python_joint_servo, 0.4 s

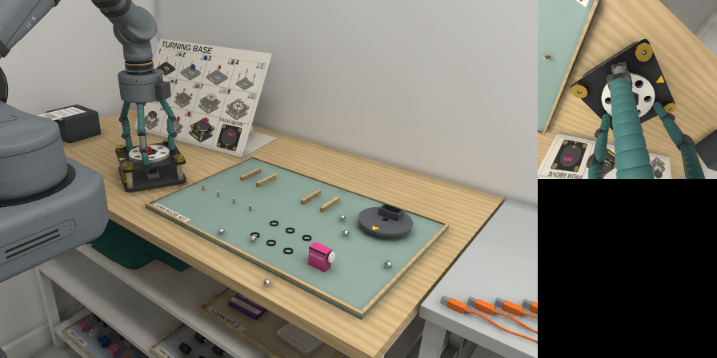R joints -88 72 47 88 -14 53 107, 474 275 869, 0 0 -100, -97 25 -1, 105. Torso joints 754. Camera -171 -648 1319, 69 58 -43, 64 -77 1
arm.servo_j([-1.534, 1.248, 0.818, 1.528, -0.252, 0.924, 1.876])
arm.gripper.move(0.105)
torso.move(0.754)

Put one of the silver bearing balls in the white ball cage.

arm.servo_j([-1.515, 1.227, 0.763, 1.530, -0.270, 0.987, 1.842])
